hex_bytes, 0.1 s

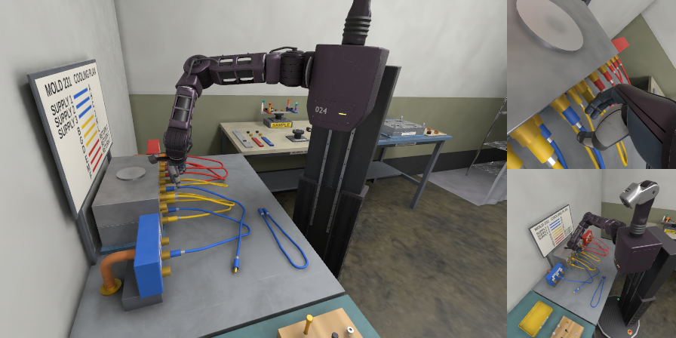R -245 434 741, 13 99 -5, -48 10 87, 28, tips 12 19 104, 20 60 105, 6 59 105, -9 34 55, -19 34 48. Base. Camera 572, 3 44 90, 100 -7 0

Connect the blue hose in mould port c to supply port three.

7B67197F7805802724ABD800800800800800800800800800800800800800800800800800800
